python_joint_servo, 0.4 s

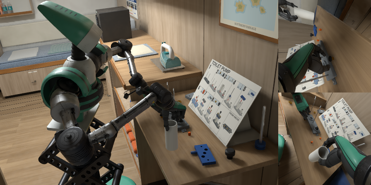R joints 61 66 -41 112 97 -74 -22, 473 -209 967, -4 3 -100, 49 87 0, 45, tips 15 15 124, 24 76 125, 6 75 125, -10 42 56, -22 42 51. L joints 93 69 -112 142 19 -46 19, 414 123 842, 54 20 -82, -34 94 1, 22, tips 15 -22 124, 16 -73 125, 6 -44 74, -10 -40 66, -21 -39 60. Torso joints 217. Base. Camera 492 -1128 1550, -13 90 -42, 99 10 -10
right.servo_j([1.066, 1.159, -0.720, 1.947, 1.702, -1.287, -0.378])
right.gripper.move(0.045)
right.move_thumb(0.015, 0.015, 0.124)
right.move_index(0.024, 0.076, 0.125)
right.move_middle(0.006, 0.075, 0.125)
right.move_ring(-0.010, 0.042, 0.056)
right.move_little(-0.022, 0.042, 0.051)
left.servo_j([1.618, 1.206, -1.960, 2.470, 0.329, -0.798, 0.333])
left.gripper.move(0.022)
left.move_thumb(0.015, -0.022, 0.124)
left.move_index(0.016, -0.073, 0.125)
left.move_middle(0.006, -0.044, 0.074)
left.move_ring(-0.010, -0.040, 0.066)
left.move_little(-0.021, -0.039, 0.060)
torso.move(0.217)
base.move(0.000, 0.000, 0.000)

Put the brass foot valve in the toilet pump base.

right.servo_j([1.067, 1.159, -0.720, 1.949, 1.701, -1.287, -0.376])
right.gripper.move(0.031)
right.move_thumb(0.016, 0.036, 0.120)
right.move_index(0.023, 0.065, 0.123)
right.move_middle(0.006, 0.066, 0.123)
left.servo_j([1.607, 1.206, -1.960, 2.473, 0.303, -0.802, 0.342])
left.move_index(0.015, -0.073, 0.125)
